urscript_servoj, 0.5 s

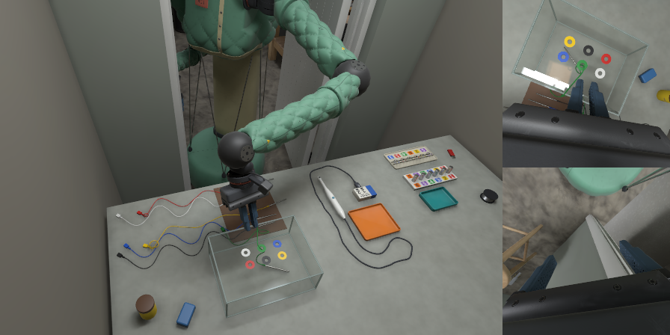R joints -34 4 -11 143 1 -100 1, 306 -158 674, 13 10 -99, -18 98 8, 110. L joints 77 52 -77 79 56 -86 -100, 952 537 963, 26 35 -90, 80 -60 0, 12. Torso joints 672. Camera 1408 685 1678, -65 -23 -72, -39 92 6
servoj([-0.5924, 0.0611, -0.1919, 2.4951, 0.0225, -1.7506, 0.0166]) # right
rq_move(0) # right
servoj([1.3452, 0.9035, -1.3360, 1.3722, 0.9734, -1.5063, -1.7531]) # left
rq_move(227) # left
set_torso([0.672])

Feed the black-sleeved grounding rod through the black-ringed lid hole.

servoj([-0.5915, 0.0607, -0.1933, 2.4946, 0.0207, -1.7517, 0.0170]) # right
servoj([1.3289, 0.8279, -1.3517, 1.4959, 0.9677, -1.6605, -1.4314]) # left
